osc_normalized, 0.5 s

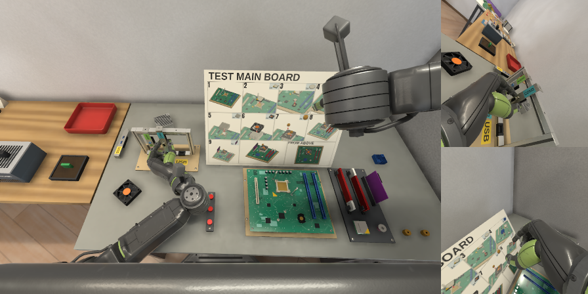R 420 -246 273, 56 9 -82, 24 -97 5, 19, tips 15 23 125, 15 70 125, 6 44 74, -10 40 66, -21 39 60. L 447 178 80, 99 5 -12, 6 -99 10, 3, tips 15 -34 124, 16 -60 125, 7 -44 65, -10 -42 57, -21 -41 52. Base. Head 0 56. Camera 93 -1 587, 56 0 -83, 0 -100 0

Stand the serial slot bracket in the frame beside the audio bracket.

[0.000, 0.000, 0.000, 0.000, 0.000, 0.000, 0.61, 0.000, 0.000, 0.000, 0.000, 0.000, 0.000, 0.000, 0.000, 0.000, 0.000, 0.000, 0.000, 0.000, 0.000, 0.000, 0.008, 0.000, -0.055, -0.004, 0.026, -0.001, 0.99, 0.000, 0.000, 0.000, 0.000, 0.000, 0.000, 0.000, 0.000, 0.000, 0.000, 0.000, 0.000, 0.000, 0.000, 0.000, 0.000, 0.000, 0.000, 0.000, 0.000]
